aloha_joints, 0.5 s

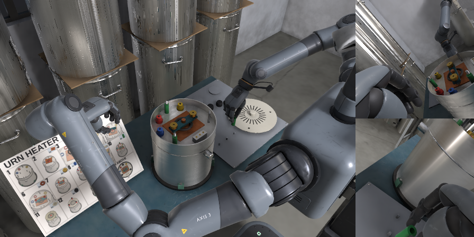R joints 77 82 -96 125 113 -33 -47, 445 -150 116, 0 0 -100, 6 100 0, 3, tips 16 33 123, 25 60 125, 6 44 66, -13 41 58. L joints 26 63 17 92 115 -99 -47, 523 367 373, 10 -33 -94, -26 90 -35, 20, tips 17 -29 123, 25 -65 125, 6 -65 124, -14 -66 121. Torso joints 622. Base. Camera -51 624 991, 52 -48 -70, -67 -74 0
[0.457, 1.095, 0.295, 1.605, 2.012, -1.734, -0.822, 0.21, 0.017, -0.029, 0.123, 0.025, -0.065, 0.125, 0.006, -0.065, 0.124, -0.014, -0.066, 0.121, 1.351, 1.423, -1.682, 2.190, 1.967, -0.580, -0.815, 0.03, 0.016, 0.033, 0.123, 0.025, 0.060, 0.125, 0.006, 0.044, 0.066, -0.013, 0.041, 0.058, 0.622, 0.000, 0.000, 0.000]

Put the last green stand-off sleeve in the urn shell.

[0.454, 1.093, 0.295, 1.605, 2.010, -1.733, -0.824, 0.21, 0.017, -0.028, 0.124, 0.025, -0.065, 0.125, 0.006, -0.065, 0.124, -0.015, -0.065, 0.121, 1.522, 1.350, -1.510, 2.182, 2.138, -0.807, -0.773, 0.00, 0.017, 0.039, 0.122, 0.024, 0.053, 0.123, 0.006, 0.044, 0.064, -0.013, 0.042, 0.056, 0.623, 0.000, 0.000, 0.000]
